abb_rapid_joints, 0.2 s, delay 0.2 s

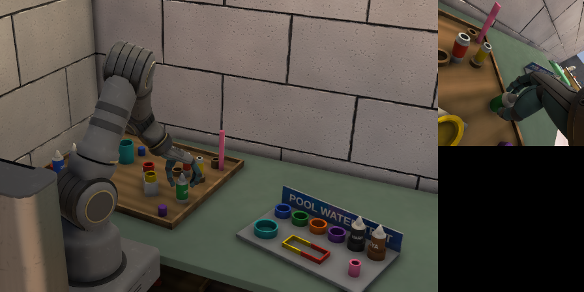R joints 20 26 37 118 -71 55 124, 467 0 925, 0 0 -100, 50 -87 0, 36, tips 13 16 104, 20 65 105, 5 65 105. Torso joints 577. Base. Camera -744 -634 1692, 82 36 -44, 41 -91 2
MoveAbsJ [19.7,26.4,37.3,118.4,-70.7,55.1,124.5], vmax, fine, tool0;
g_MoveTo 36.3;
Set_thumb [13.1,15.7,103.9];
Set_index [19.7,64.7,105.0];
Set_middle [5.5,64.6,104.9];
Set_torso [577.2];
Set_base [0.0,0.0,0.0];

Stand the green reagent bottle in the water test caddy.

MoveAbsJ [19.3,27.1,36.8,118.4,-71.4,54.9,125.3], vmax, fine, tool0;
g_MoveTo 28.8;
Set_thumb [13.1,20.4,104.1];
Set_index [19.9,58.7,105.4];
Set_middle [5.4,58.4,105.3];
Set_base [-0.1,0.1,0.0];
